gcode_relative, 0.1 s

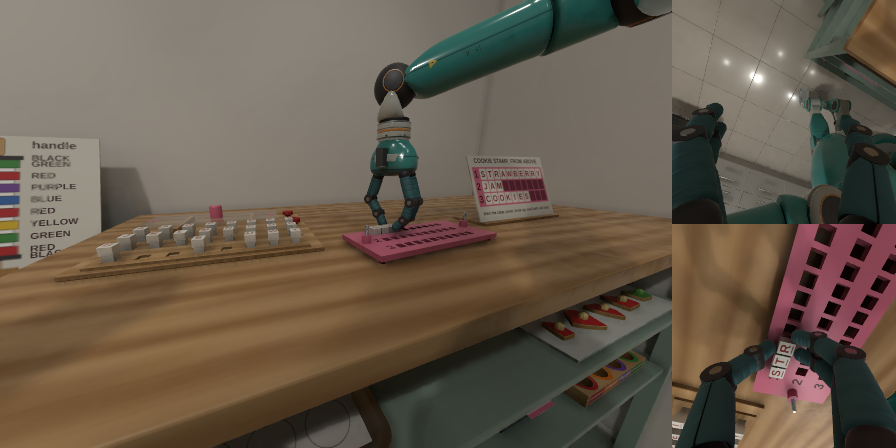R 382 -446 35, -4 2 -100, -100 -1 4, 18, tips 0 -18 145, 12 16 146, -12 18 147. L 289 332 258, 0 0 -100, 0 -100 0, 126, tips 0 75 145, 12 -74 147, -12 -74 147. Base. Head -46 14. Camera 163 -67 135, 68 -70 -24, -72 -70 0

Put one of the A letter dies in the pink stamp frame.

T1 G91 G1 X0.0 Y0.0 Z1.0 A0.0 B0.0 C0.0 S19.9
